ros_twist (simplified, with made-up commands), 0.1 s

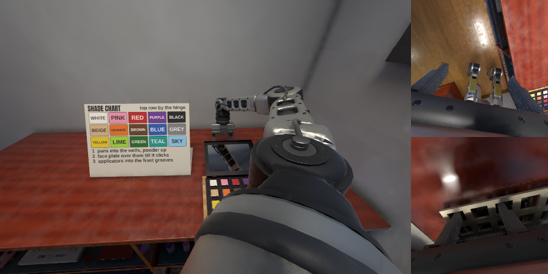R 286 -601 30, -14 22 -96, -85 -53 0, 68. L 442 145 370, 0 0 -100, 0 -100 0, 110. Base. Head -60 34. Camera 84 -77 468, 41 -72 -57, -87 -50 0

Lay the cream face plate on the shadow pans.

right_twist: {linear: {x: -0.002, y: 0.001, z: -0.005}, angular: {x: 0.00, y: 0.00, z: 0.00}}
right_gripper: {position: 0.028}
left_twist: {linear: {x: 0.000, y: 0.000, z: 0.000}, angular: {x: 0.00, y: 0.00, z: 0.00}}
left_gripper: {position: 0.110}
cmd_vel: {linear: {x: 0.000, y: 0.000}, angular: {z: 0.00}}
head: {pan: 0.00, tilt: 0.00}
